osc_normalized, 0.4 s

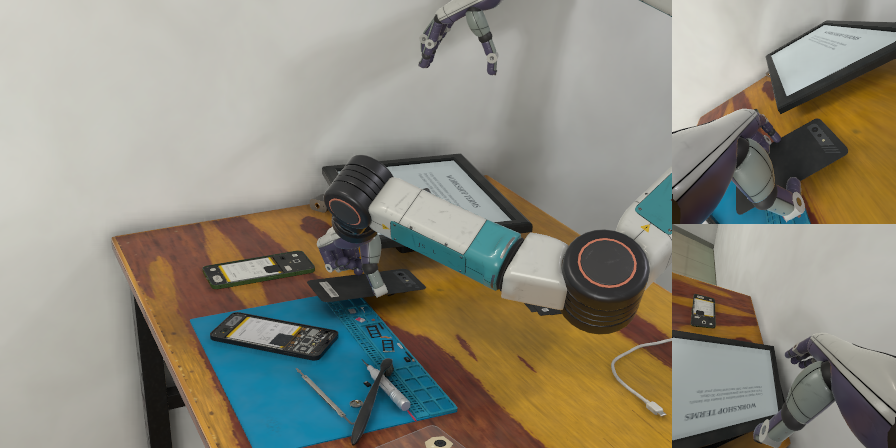R 541 13 274, 0 0 -100, 100 0 0, 93, tips 15 -10 122, 21 103 119, 4 105 123, -13 105 119, -28 101 98. L 560 353 31, -14 -13 -98, -70 72 1, 32, tips 16 -12 111, 15 -86 112, 7 -32 73, -8 -29 67, -16 -31 58. Camera 44 1599 692, 38 -84 -39, -91 -40 -2

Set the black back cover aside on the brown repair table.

[0.000, 0.000, 0.000, 0.000, 0.000, 0.000, -1.00, 0.000, 0.000, 0.000, 0.000, 0.000, 0.000, 0.000, 0.000, 0.000, 0.000, 0.000, 0.000, 0.000, 0.000, 0.000, -0.414, 0.046, -0.010, -0.006, 0.005, -0.363, 0.64, 0.000, 0.000, 0.000, 0.000, 0.000, 0.000, 0.000, 0.000, 0.000, 0.000, 0.000, 0.000, 0.000, 0.000, 0.000]
